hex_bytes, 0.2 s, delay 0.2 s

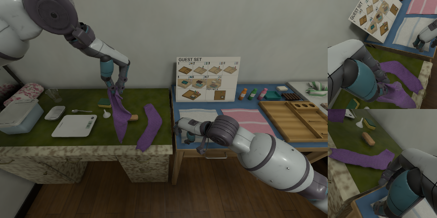R 94 574 361, -10 99 12, -61 -15 78, 40, tips 21 28 153, 30 88 154, 6 88 155. L -168 285 377, -13 98 -16, -62 -20 -76, 0, tips 19 -47 153, 30 -62 155, 5 -63 155. Base. Head 0 46. Camera 1397, 0 72 70, 100 0 0

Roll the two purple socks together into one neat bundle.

800800800800800800A9E8008008008008008008008008008EF7777F881E7FB819FFF800800800800800800800800800800800800800800
